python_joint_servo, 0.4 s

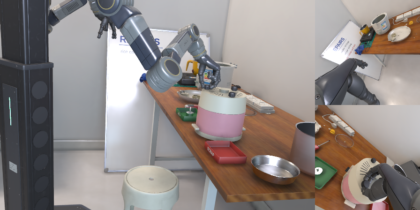R joints 80 45 -74 106 18 -89 50, 456 -421 209, -1 0 -100, 71 -70 -1, 18, tips 17 31 124, 24 64 125, 5 63 125, -10 40 60, -21 40 55. L joints 48 66 -59 108 47 -97 37, 513 218 349, 0 0 -100, -100 0 0, 96, tips 15 12 123, 23 -106 124, 6 -106 125, -10 -40 66, -21 -39 60. Torso joints 638. Base. Camera -701 -907 460, 81 51 -28, 55 -83 9
right.servo_j([1.391, 0.783, -1.299, 1.847, 0.306, -1.560, 0.868])
right.gripper.move(0.018)
right.move_thumb(0.017, 0.031, 0.124)
right.move_index(0.024, 0.064, 0.125)
right.move_middle(0.005, 0.063, 0.125)
right.move_ring(-0.010, 0.040, 0.060)
right.move_little(-0.021, 0.040, 0.055)
left.servo_j([0.841, 1.158, -1.021, 1.879, 0.815, -1.700, 0.649])
left.gripper.move(0.096)
left.move_thumb(0.015, 0.012, 0.123)
left.move_index(0.023, -0.106, 0.124)
left.move_middle(0.006, -0.106, 0.125)
left.move_ring(-0.010, -0.040, 0.066)
left.move_little(-0.021, -0.039, 0.060)
torso.move(0.638)
base.move(0.000, 0.000, 0.000)

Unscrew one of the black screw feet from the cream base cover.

right.servo_j([1.594, 0.922, -1.325, 1.707, 1.031, -1.210, -0.154])
right.gripper.move(0.003)
right.move_thumb(0.016, 0.048, 0.118)
right.move_index(0.023, 0.056, 0.123)
right.move_middle(0.005, 0.056, 0.123)
right.move_ring(-0.010, 0.041, 0.057)
right.move_little(-0.021, 0.041, 0.053)
left.servo_j([0.841, 1.158, -1.022, 1.878, 0.814, -1.699, 0.649])
left.move_ring(-0.010, -0.041, 0.066)
